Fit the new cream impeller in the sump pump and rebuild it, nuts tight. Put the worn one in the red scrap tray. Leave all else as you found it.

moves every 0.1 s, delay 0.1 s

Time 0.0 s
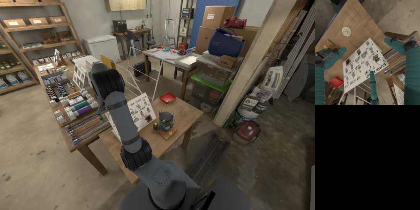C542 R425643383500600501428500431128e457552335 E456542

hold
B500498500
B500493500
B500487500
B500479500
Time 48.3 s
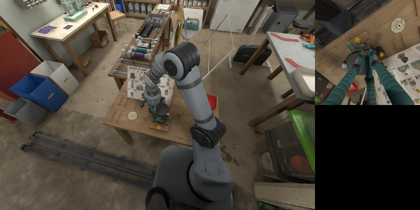C557 R490676355500600500400500492015e515556327 E515557

R499500503499444500500
R499499502499443500500
R499499502500443500500
R498500502500442500500
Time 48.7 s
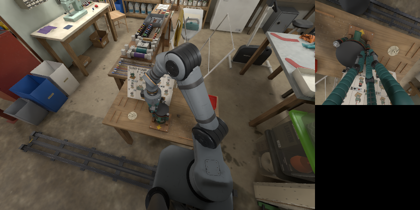C557 R490676356500600499438499421015e516557328 E515557

R498500501500442500500
R498500501500443501500
R498500501500443501500
R498500500500444501500
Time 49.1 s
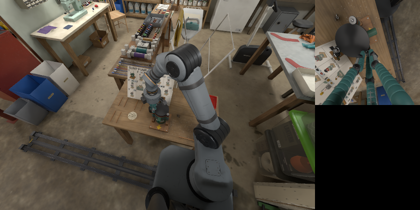C557 R490676356500600499518499402015e517558328 E515557

R498499500500443501500
R498500499500444501500
R499500499499444501500
R499500499499443501500
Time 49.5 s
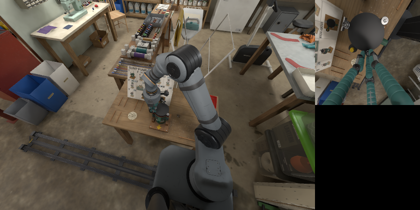C557 R490676356501600500585499448015e517558327 E515557

R499500499499447501530
R500500499499467501500
R500500499499488501500
hold
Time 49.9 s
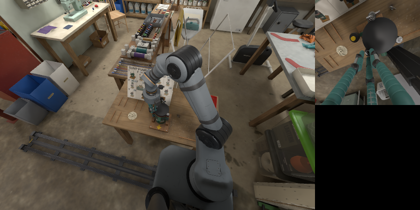C557 R489675356500600500600500507025e518559327 E515557

hold
hold
R500500500500504500500
R501500500500524500500
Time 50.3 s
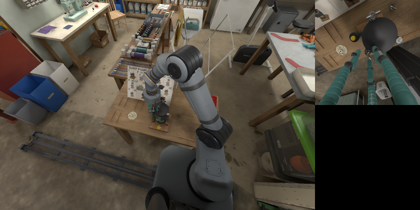C557 R489675356500600500600500506045e518559327 E515557

R501500500500546499500
R501500500500556499500
R500500500501558499500
R499500500501558500500
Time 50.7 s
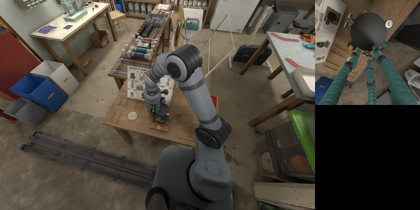C557 R490676356500600499582499443045e518559327 E515557

R500499500500559500500e502501500
R501499500500559500500
R501500500500559499500
R499500500500559499500
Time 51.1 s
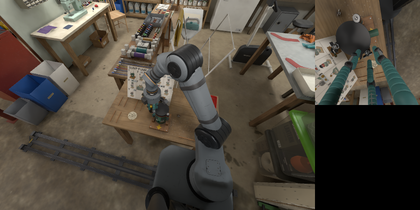C557 R490675356500600500510500400045e518558327 E515557

R499500500500559499500
R500500500501558500500
R500500500501558500500
R500500500500559500500
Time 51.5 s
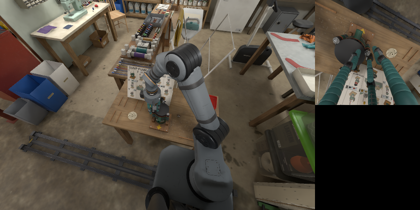C557 R490675356500600500430500429045e517557327 E515557

R500500500500559499500
R500500500500558499500
R499500500501558499500
R500500500501559499500
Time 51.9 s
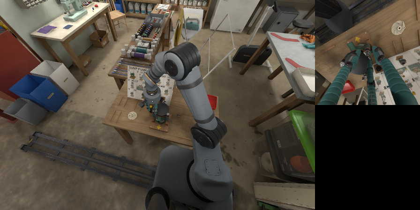C557 R490675356500600499400500508045e516557327 E515557

R500500500500558500500
R500500500500558500500
R500500500501558499500
R500500500501558499500
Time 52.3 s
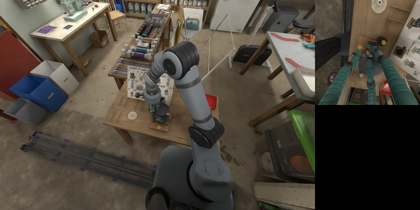C557 R490675356500600499442500581045e515556328 E515557

R500500499500559499500
R501500500500559499500
R501500500501555499460
R500500500501534500460
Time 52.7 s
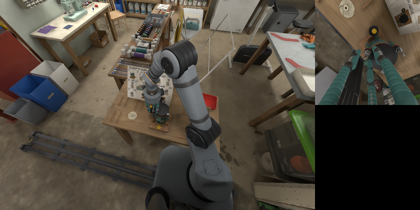C557 R490675356500600499525501597045e513555328 E515557

R500500500500513500460
R500500500500502500460
hold
hold
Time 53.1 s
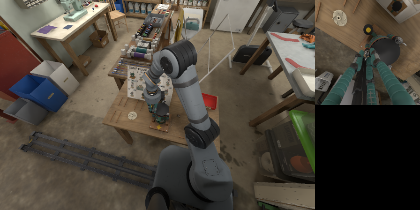C557 R490675356500600500544500590021e513555328 E515557

hold
hold
hold
hold
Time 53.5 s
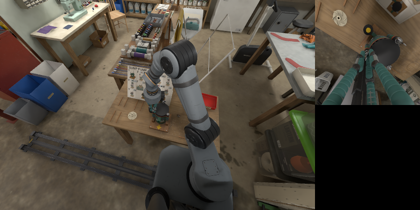C557 R490675356500600500544500590016e513555328 E515557

hold
hold
R500499499500476500500
R500499500500451500500
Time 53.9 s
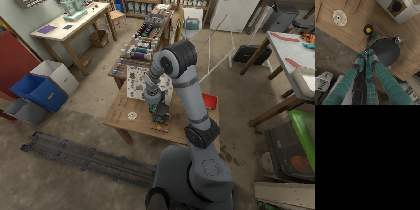C557 R490675356500600500541500591015e513555327 E515557

R500499500500442500500
R500499500500441500500
R500499500500441500500
R500499500499442500500
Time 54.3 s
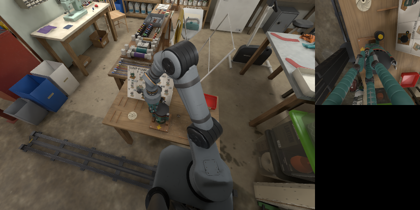C557 R490675356500600500458500591015e514556327 E515557

R500499500499441500500
R500499500500442501500
R500499500500441501500
R500499500500441501500
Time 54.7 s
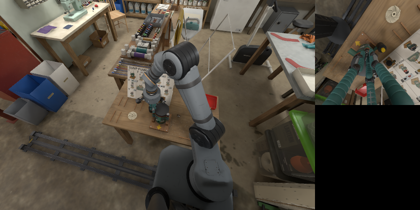C557 R490675356500600500403500526015e515556328 E515557

R500499500499441501500
R501499501499441501500
R501499501499441501500
R500499501499442501500
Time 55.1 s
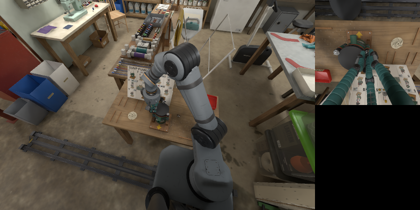C557 R490675356501600500418501443015e516557327 E515557

R500499501499441501500
R500499501499441501500
R500499501499441501500
R500499501499441501500
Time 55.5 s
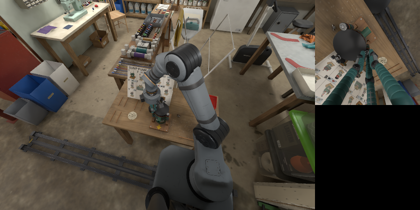C557 R490675355500600500491500400015e517557327 E515557

R500499501499441500500
R500499501499441500500
R500499501499441501500
R500499501499441501500
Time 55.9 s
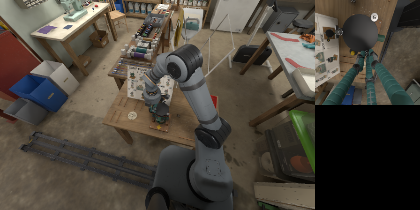C557 R490675355500600500571500429015e518558327 E515557

R500499501499441501500
R500499501499445501530
R499500500499466500500
R499500500499488500500
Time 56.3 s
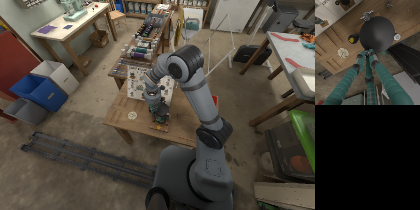C557 R490675355500600500600500502017e518558327 E515557

hold
hold
hold
hold
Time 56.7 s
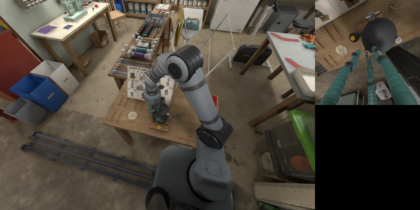C557 R490675355500600500600500507045e518559327 E515557

hold
R500500500500504500500
R500500500500524500500
R500500501500546500500
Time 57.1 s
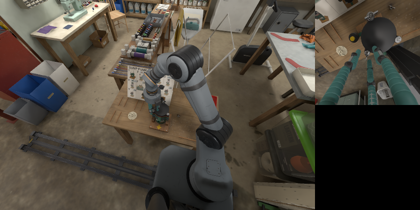C557 R490675355500600500600500501045e518559327 E515557

R500500501500557500500
R500500501500558499500
R499500500500558499500
R499499500501559499500
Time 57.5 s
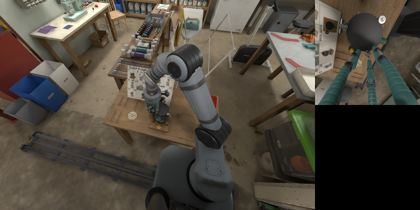C557 R490675356500600499568499427045e518558327 E515557

R500499500501559499500
R500500500500559500500
R500500500500559500500
R500500500500558499500e501501500
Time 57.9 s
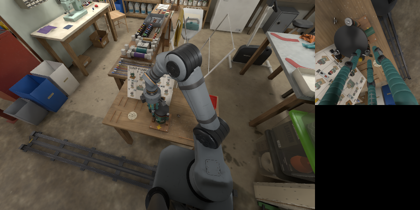C557 R490675356500600499487499401045e517557327 E515557

R500500499500559499500
R501500500501559500500
R500500500501559500500
R500500500500558499500
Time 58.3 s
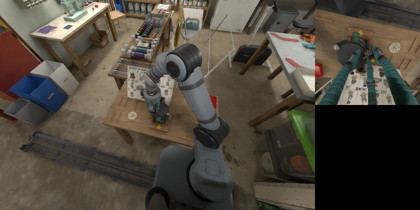C557 R490675356500600500416500446045e517558327 E515557

R500500500500559499500
R500500500500559500500
R500500500501559500500
R500500500501558499500
